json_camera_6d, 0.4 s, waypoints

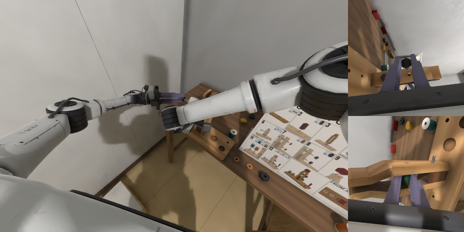R 144 -14 553, 57 -8 81, -38 86 35, 18. L 40 -95 628, 100 -2 1, 0 -68 -73, 22. Base. Head 15 47. Camera 561, 0 -68 -73
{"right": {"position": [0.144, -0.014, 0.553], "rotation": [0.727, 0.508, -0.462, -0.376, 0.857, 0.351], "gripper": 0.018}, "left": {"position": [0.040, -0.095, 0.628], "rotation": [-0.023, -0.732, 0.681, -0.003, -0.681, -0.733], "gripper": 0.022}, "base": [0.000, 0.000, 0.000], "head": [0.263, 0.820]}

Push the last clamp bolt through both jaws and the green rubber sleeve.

{"right": {"position": [0.146, -0.017, 0.555], "rotation": [0.727, 0.509, -0.461, -0.376, 0.857, 0.352], "gripper": 0.000}, "left": {"position": [0.040, -0.096, 0.628], "rotation": [-0.023, -0.732, 0.681, -0.004, -0.681, -0.732], "gripper": 0.000}, "base": [0.000, 0.000, 0.000], "head": [0.262, 0.820]}
